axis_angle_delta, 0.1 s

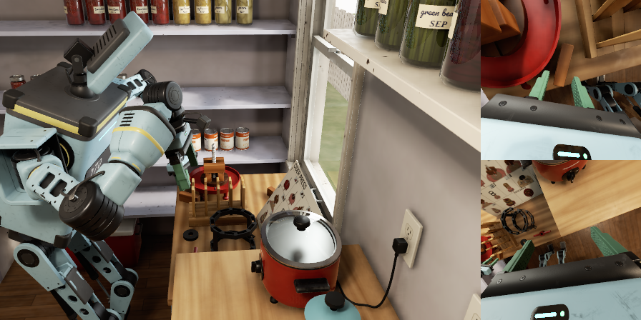R 443 -234 490, 26 0 -97, 0 -100 0, 110. L 287 380 80, 23 -8 -97, -32 -95 0, 44. Base. Camera 638 -1146 1004, -6 89 -46, 100 8 1

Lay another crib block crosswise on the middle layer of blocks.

right position: 0.0 0.0 0.0
left position: -0.1 0.0 -1.0; rotation: -0.65 -0.28 -0.71 0.7
base: 0.0 0.0 0.0
